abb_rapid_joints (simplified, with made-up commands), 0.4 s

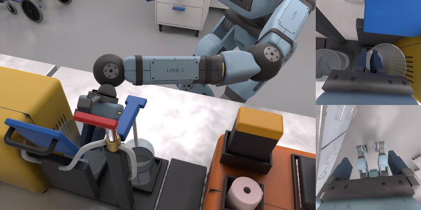R joints 96 22 -83 104 -83 97 -97, 511 -31 1134, 0 0 -100, 0 -100 0, 94. L joints 72 29 -58 52 25 -74 60, 891 452 1033, 54 45 -71, 64 -77 0, 14. Torso joints 297. Camera 913 823 1520, -32 -61 -73, -88 47 0
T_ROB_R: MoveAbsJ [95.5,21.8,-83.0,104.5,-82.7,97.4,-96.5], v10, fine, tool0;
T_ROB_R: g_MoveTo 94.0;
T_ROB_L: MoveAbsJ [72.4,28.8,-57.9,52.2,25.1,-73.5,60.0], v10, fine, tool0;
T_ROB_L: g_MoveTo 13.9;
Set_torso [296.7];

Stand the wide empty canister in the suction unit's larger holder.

T_ROB_R: MoveAbsJ [95.5,21.8,-83.0,104.4,-82.7,97.4,-96.6], v10, fine, tool0;
T_ROB_L: MoveAbsJ [72.1,28.8,-57.9,52.0,25.0,-73.2,60.1], v10, fine, tool0;
T_ROB_L: g_MoveTo 7.0;
